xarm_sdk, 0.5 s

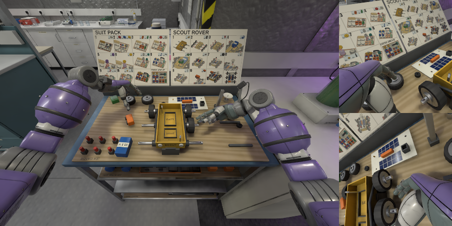R 524 -142 924, -30 90 -33, 71 -2 -70, 76, tips 15 1 124, 24 92 126, 6 92 126, -10 41 64. L 630 174 949, -5 -37 -93, -96 27 -6, 92, tips 15 7 124, 24 -100 126, 7 -100 125, -10 -41 66. Base. Head 0 45. Camera 166 0 1322, 71 0 -70, 0 -100 0
right.set_servo_cartesian([524.1, -141.8, 924.4, -114.9, -39.3, 34.9])
right.set_gripper_position(670)
right.move_thumb(14.8, 1.4, 124.4)
right.move_index(23.9, 91.7, 125.7)
right.move_middle(6.3, 92.4, 125.5)
right.move_ring(-9.8, 41.0, 63.5)
left.set_servo_cartesian([629.9, 174.0, 948.6, -176.4, -21.7, -107.1])
left.set_gripper_position(817)
left.move_thumb(14.8, 7.1, 124.3)
left.move_index(23.7, -100.3, 125.5)
left.move_middle(6.6, -100.0, 125.4)
left.move_ring(-10.3, -40.5, 65.7)
base.move(0.0, 0.0, 0.0)
head.move(0.0, 44.8)

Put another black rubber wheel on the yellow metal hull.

right.set_servo_cartesian([510.8, -163.0, 945.3, -114.8, -39.2, 35.0])
right.set_gripper_position(672)
right.move_thumb(14.9, 1.2, 124.3)
right.move_index(23.8, 91.9, 125.7)
right.move_middle(6.3, 92.8, 125.5)
right.move_ring(-9.9, 41.1, 65.4)
left.set_servo_cartesian([651.7, 188.0, 942.2, -169.8, -4.5, -119.8])
left.set_gripper_position(816)
left.move_thumb(14.8, 7.0, 124.3)
left.move_index(23.7, -100.2, 125.6)
left.move_middle(6.5, -100.2, 125.3)
left.move_ring(-10.3, -40.5, 65.8)
base.move(0.0, 0.1, 0.0)
